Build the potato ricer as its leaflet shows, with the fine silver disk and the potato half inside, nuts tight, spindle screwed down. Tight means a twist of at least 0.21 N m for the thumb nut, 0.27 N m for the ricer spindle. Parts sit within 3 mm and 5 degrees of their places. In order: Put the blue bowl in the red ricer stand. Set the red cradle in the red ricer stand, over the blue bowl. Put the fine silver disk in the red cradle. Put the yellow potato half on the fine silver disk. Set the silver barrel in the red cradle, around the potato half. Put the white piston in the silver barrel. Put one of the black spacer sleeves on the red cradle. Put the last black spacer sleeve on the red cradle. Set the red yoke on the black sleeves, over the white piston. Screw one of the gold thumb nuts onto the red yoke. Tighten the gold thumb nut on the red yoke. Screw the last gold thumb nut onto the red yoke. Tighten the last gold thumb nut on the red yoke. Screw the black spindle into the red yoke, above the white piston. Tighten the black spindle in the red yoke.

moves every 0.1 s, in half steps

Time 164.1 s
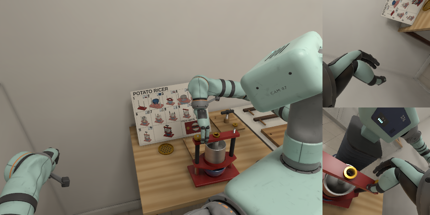C530 R535627411499600500497500400034t513516605i518562605m504563605e603599439 L407616367463590524506528404034t512484604i518437605m504437605e445590264

R483498529501494498500t500501500
R457498506
R446498505500496500500
R450498506499496502500
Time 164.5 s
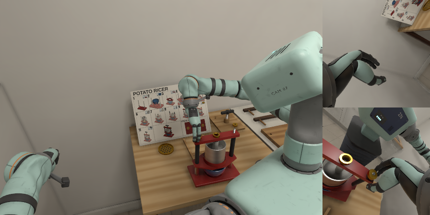C530 R525627414500600499501499400036t513516605i518566605m504563605e595596437 L407616367463590524506528404034t512484604i518437605m504437605e445591265

R476498481501496502500
R509498455502496501500
R534496470502496501500
R545496494499496502500
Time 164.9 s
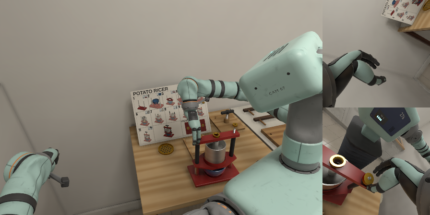C530 R527627409499600501504501400036t510514605i518563605m504563605e593597437 L406617367463590524506528404034t512484604i518437605m504437605e445590264

R549498495498496499500e536512506
R548498493498496499500
R532498518500494500500t505507500
R511496543t503507499
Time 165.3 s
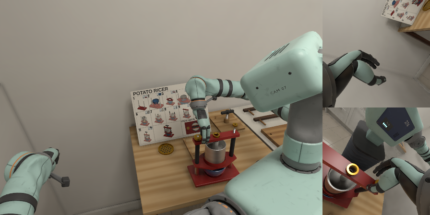C530 R535628412499600500508501400034t513516605i518562605m504563605e601598438 L407616367463590524506528404034t512484604i518437605m504437605e445590264

R482496528499496498500t501502500
R456498500500494500500
R446498499502496501500t499499500
R449498502502496501500
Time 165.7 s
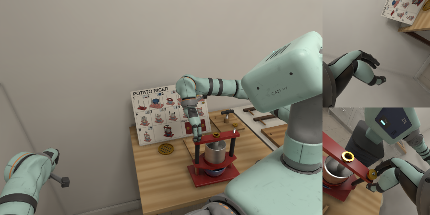C530 R525627414500600500511500401035t513517604i518566605m504563605e592595437 L407616367463590524506528404034t512484604i518437605m504437605e445591265

R479498479
R513498456499496502500
R537498473499496502500
R546496499500496500500
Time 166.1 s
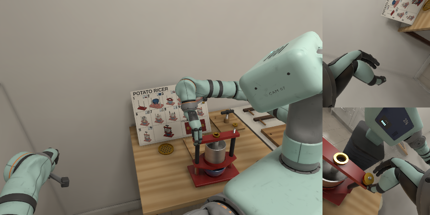C530 R527628409499600500514500401036t510514604i518563605m504563605e592596437 L407616367463590524506528404034t512484604i518437605m504437605e445590264

R548496501500496500500
R547498497500494500500t505503500
R530498519t505506500
R507496542498496499500t503506500
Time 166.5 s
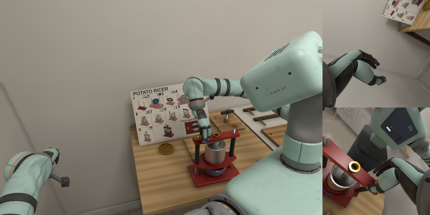C530 R534628412499600500518500402034t513515604i518562605m504563605e599595438 L407616367463590524506528404034t512484604i518437605m504437605e445590264

R478496525498496499500t500502500
R462498495501496498500t499500500
R473498484502494501500
R492498483
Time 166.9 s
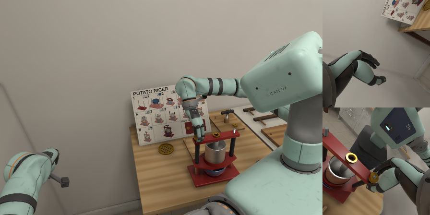C530 R528628412500600500522500402034t513516604i518563605m504563605e593593437 L406617367464590524506528404034t512484604i518437605m504437605e445591265

R505498489500498500500
hold
hold
hold
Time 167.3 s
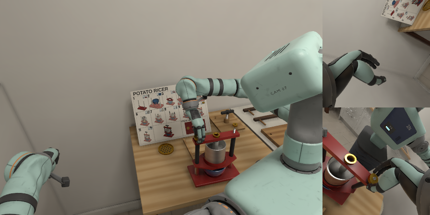C530 R529628411500600500522500403034t513516604i518562605m504563605e592593437 L407616367463590524506528404034t512484604i518437605m504437605e445590264

R505498491
R511496484
R527496485
R540498493
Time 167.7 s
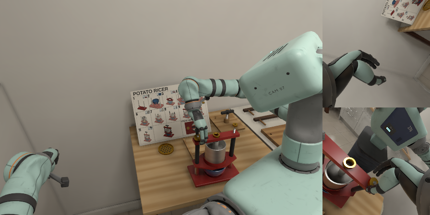C530 R532628409500600500522500403039t511511605i518562605m504563605e595594438 L406617367464590524506528404034t512484604i518437605m504437605e445590264

R530498519t502506500
R506496543t502507500
R478496525t501502500
R456498495e451504490
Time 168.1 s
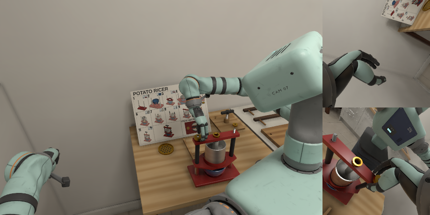C530 R531627414500600499522499403034t513517605i518562605m504565606e596592438 L407616367463590524506528404034t512484604i518437605m504437605e445591264

R446498491
R449498496
R481498478t500499500
R519498457
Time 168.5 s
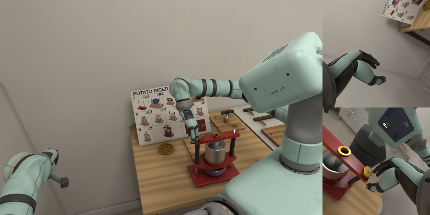C530 R523628410500600500522500403034t513516605i518563605m504563605e587593435 L406617367464590524506528404034t512484604i518437605m504437605e445591265

R538498476
R545498503
R549496504t501501500
R546496499t504504500
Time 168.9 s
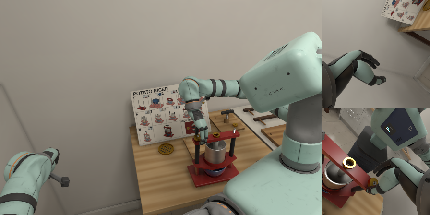C530 R532628409499600500522500403040t510510605i518562605m504563605e595595438 L406617367464590524506528404034t512484604i518437605m504437605e445590264

R529498521t505507500
R504498543500500500500t503507499
R476498524t500502500
R457498496t499500500
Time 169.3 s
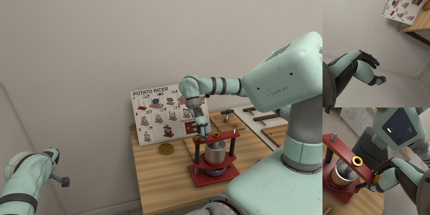C530 R531628414500600500522500403034t514517604i518562605m504565606e596593438 L407616367463590524506528404034t512484604i518437605m504437605e445591264

R448498491
R449498496
R479498477
R517498457t500499500
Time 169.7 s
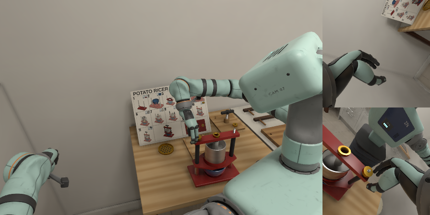C530 R523628410500600500522500403033t513517605i518563605m504563605e587593435 L406617367464590524506528404034t512484604i518437605m504437605e445591265

R538496476
R547496503
R549498504
R546498499t504504500
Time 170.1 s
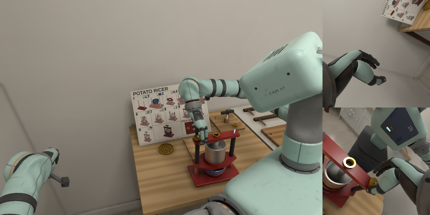C530 R532628409499600500522501403040t510510605i518562605m504563605e595594438 L407617367463590524506528404034t512484604i518437605m504437605e445590264

R529496521t505507500
R504496543t503507500
R477498522t500502500
R457498496t499500500
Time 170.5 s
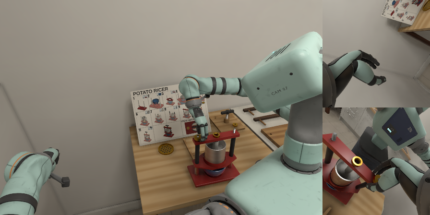C530 R531628414500600500522500403034t513517605i518562605m504565606e596593438 L407616367463590524506528404034t512484604i518437605m504437605e445591264

R448498493t499499500
R451498496
R480498475e477514491
R517498457
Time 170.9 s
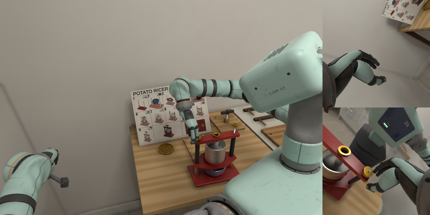C530 R523628411500600500522500403034t513516605i518563605m504563605e587593435 L406617367464590524506528404034t512484604i518437605m504437605e445591265

R538496476
R545498503
R548498506
R548498501t506503500
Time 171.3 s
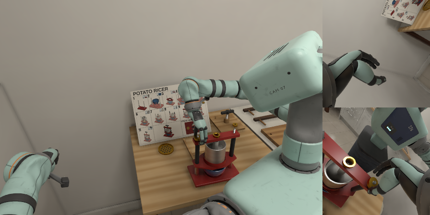C530 R532628409499600500522501403040t507509605i518562605m504563605e594595437 L406617367464590524506528404034t512484604i518437605m504437605e445590264

R531496522t510507500
R507496542t506507499
R479498523t501502500
R456498494t499500500
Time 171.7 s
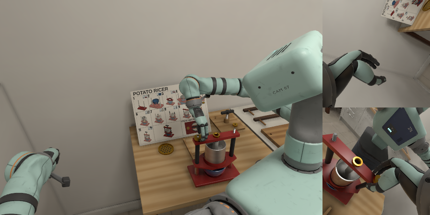C530 R531628414500600500522500403034t514517604i518562605m504565606e596593438 L407616367463590524506528404034t512484604i518437605m504437605e445590264

R446498491t498499500
R449498496
R481498478
R519498457
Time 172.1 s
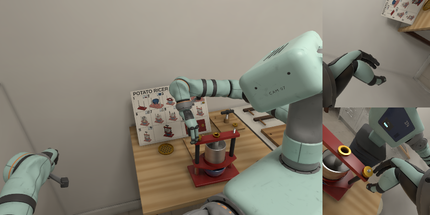C530 R523628410500600500522500403034t513516604i518563605m504563605e587593435 L406617367464590524506528404034t512484604i518437605m504437605e445590265

R538496476
R545496503
R548498506
R548498499
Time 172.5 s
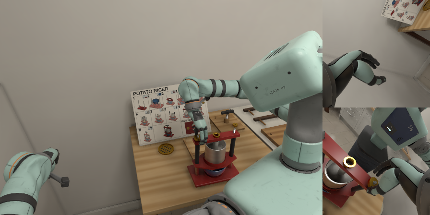C530 R532628409499600500522501403039t510510604i518562605m504563605e595595437 L406617367464590524506528404034t512484604i518437605m504437605e445590264

R529496521t506508500
R504496543t504507500
R479498523t501502500
R462498493t499500500
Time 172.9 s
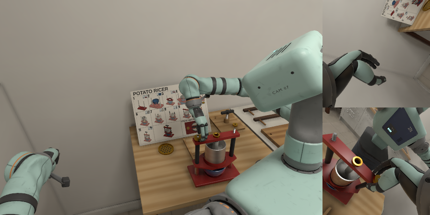C530 R531628414500600500522500403034t514517604i518562605m504565606e596593438 L407616367463590524506528404034t512484604i518437605m504437605e445590264

R474498482
R492498483t499499500
R505498489
hold
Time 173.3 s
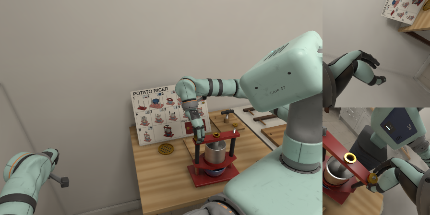C530 R529628411500600500522500402033t513516604i518562605m504563605e592593437 L406617367464590524506528404034t512484604i518437605m504437605e445590264

hold
hold
R501498498500462500500
R501498498500428500500
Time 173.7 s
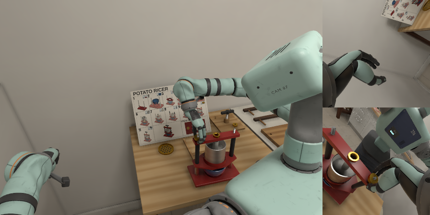C530 R529628411500600500541500409034t513516604i518562605m503563605e590591436 L407616367463590524506528404034t512484604i518437605m504437605e445590264

R501496498500450500500
R502494499500484500500
hold
hold
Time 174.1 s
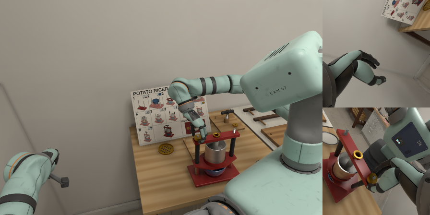C530 R529628411500600500554500416034t513516604i518562605m503563605e586585435 L407616367463590524506528404034t512484604i518437605m504437605e445590264

hold
R502498499
Rt500504500i500496500m500495500
hold
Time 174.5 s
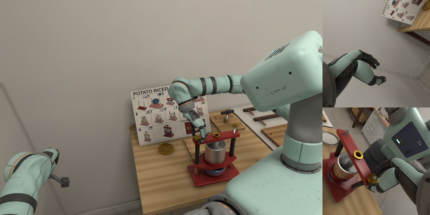C530 R529628411500600500554500416030t513518604i518561605m504560605e586585435 L406617367464590524506528404034t512484604i518437605m504437605e445590264

R504498499t500504500i500495500m500495500
Rt500504500i500495500m500495500
Rt500499500i500496500m500495500
Rt500504499m500499499
Rt502516496i499491497m500497498
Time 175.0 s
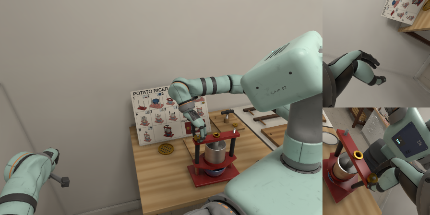C530 R529628411500600500554500416024t512519604i518557606m503555605e586585435 L407616367463590524506528404034t512484604i518437605m504437605e445590264

R504498501t503526491i499485494m500494497
Rt503528489i499483493m500492497
Rt503528489i500481493m500491497
hold
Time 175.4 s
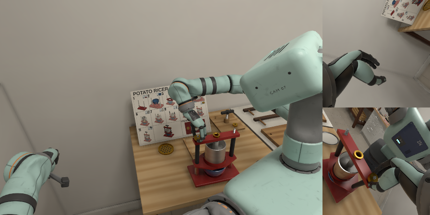C530 R529628412500600500554500416020t512523604i518556605m503554604e586585435 L406617367464590524506528404034t512484604i518437605m504437605e445590264

Rt504527490m501492497
Rt504526490
Ri498482494m501494498
Rt503525491i498483494
Rt503524492i498484495
Rt503523492
Rt503522492i498485495m500494498
Rt503522493m500495498
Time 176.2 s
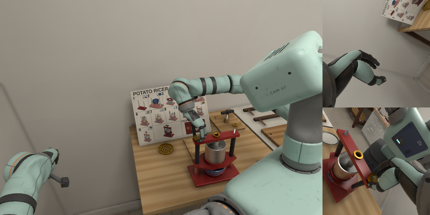C530 R529628412500600500554500416020t512522604i518556605m503554605e586585435 L406617367463590524506528404034t512484604i518437605m504437605e445590264

R504498499500520500500t503521493e511526505
R504498499500560500500i499486495
R504498499500588500500
R504498499500596500500
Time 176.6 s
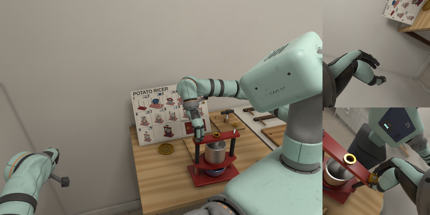C530 R529628412500600500508500400020t510522604i517556605m503554605e593595437 L407616367463590524506528404034t512484604i518437605m504437605e445590264

R503498497500598500500t507521493i500485495
R503498497500598500500t508522492m501493497
R502498499499576502500
R504496499498536501500
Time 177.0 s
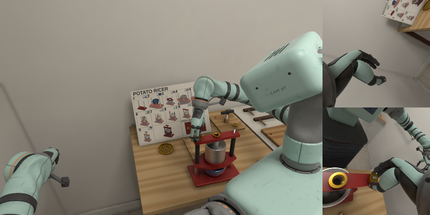C530 R529628412500600501450501414020t509522604i519555605m504555605e606607438 L407616367464590524506528404034t512484604i518437605m504437605e445591264

R505496497498510501500t509523492i498485495m500493498
hold
hold
R503498497500542500500e518524495
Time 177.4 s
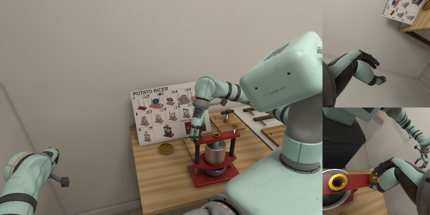C530 R529628412500600500444500417020t509522604i519555605m504554605e607608438 L406617367464590524506528404034t512484604i518437605m504437605e445590264

R503498497500578500500t510523492
R505496497500556500500
R502496499500522500500t514521493i498487495m500493497
hold
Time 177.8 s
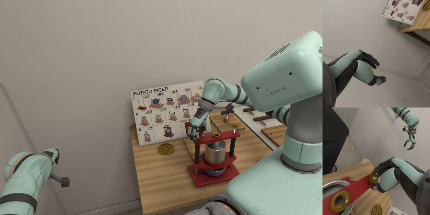C530 R529628412500600500420500440019t506523603i519554605m504555605e612612437 L407616367463590524506528404034t512484604i518437605m504437605e445590264

Rt516520494i497488496
R502496499502508501500t516520493
R502498499502544501500t516521493
R505498497500574500500m500494498
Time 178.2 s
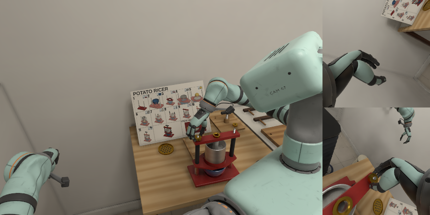C530 R529628412500600501409501458020t508522604i518555605m504555605e614613436 L407617367464590524506528404034t512484604i518437605m504437605e445591264

R505496497499554502500t516523492i499486495
R503496497499522502500
hold
hold
Rt511517495i499490497m500495498
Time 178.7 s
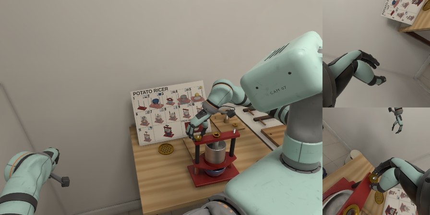C530 R529628412500600500404500473021t507522604i518555605m503555605e615614436 L407616367463590524506528404034t512484604i518437605m504437605e445590264

Rt505506499i499496499m500498499
Rt500499500i500501500m500501500
Rt501499500i500502500m500501500
Rt502498500i500502500m500502500
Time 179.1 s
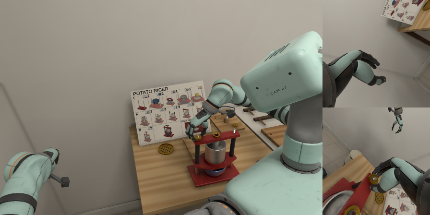C530 R529628411500600500403500474025t505519604i519557605m503557605e615614436 L407616367463590524506528404034t512484604i518437605m504437605e445590264

Rt502498500i500503500m500503500
Rt503495500i500506500m500506500
Rt505494501i499506500m500506500
Rt505496501
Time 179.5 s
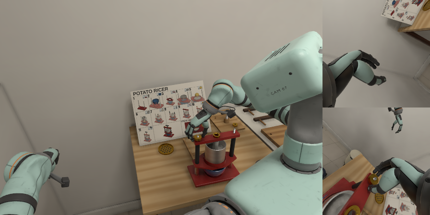C530 R529628411500600500403500474036t509514604i518563605m503563605e615614436 L407616367463590524506528404034t512484604i518437605m504437605e445591264

R504498501t504499501
Rm500501500
Rt501501500
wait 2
R502478499t501498500i500503500m500503500
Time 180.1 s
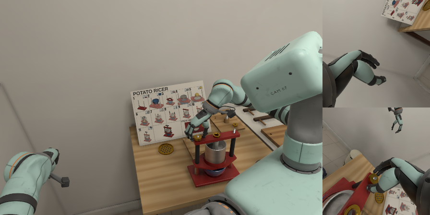C530 R529628411500600500403500474037t512514605i518564605m503564605e615614436 L407616367463590524506528404034t512484604i518437605m504437605e445591264

R502460501502500501500t501492500i500509500m500508500
R497458512510502507500t500491500m500508500
R494466527517506513500i500506500m500506500
R500476552522510517500t500497500
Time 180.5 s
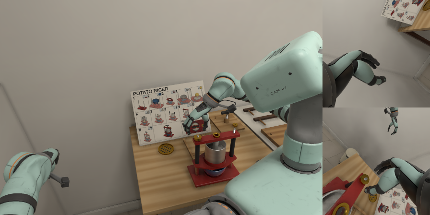C530 R527620415495600507403497476053t513507605i518572605m503572605e615609437 L407617367463590524506528404034t512484604i518437605m504437605e445591265

R507486575525510520500
R516496590526510518500
R526504597523510515500
R534510599518508511500
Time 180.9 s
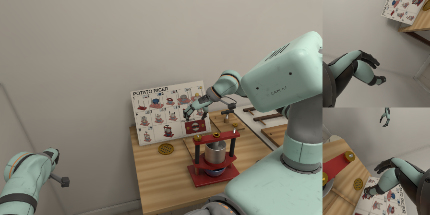C530 R530619435483595526402488482055t513505605i518573605m503573605e625610436 L407616367463590524506528404034t512484604i518437605m504437605e445591265

R539514597516508509500
R542518593512508508500
R547522591509508505500
R554524586508508502500
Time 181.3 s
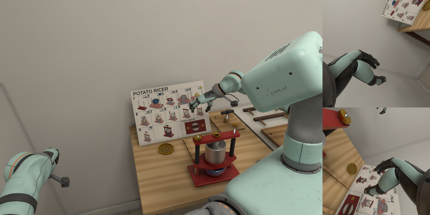C530 R538623456480591535402483487055t513505605i518573605m503573605e636614432 L407616367463590524506528404034t512484604i518437605m504437605e445591264

R559526584504508501500
R565530579502508501500
R566532573500508500500
R571534571497508497500
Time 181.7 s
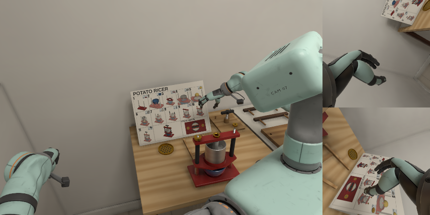C530 R552630475481591537402483492055t513505605i518573605m503573605e643616428 L407616367463590524506528404034t512484604i518437605m504437605e445591264

R574538567495508496500
R576540560493508496500
R578542554489508495500
R577546549487508494500
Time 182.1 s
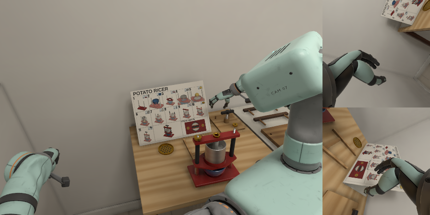C530 R569640489486594532401485498055t513505605i518573605m503573605e648616426 L407616367463590524506528404034t512484604i518437605m504437605e445591265

R578552546486508492500
R578558539482508491500
R576562532478508490500
R571568522476510489500
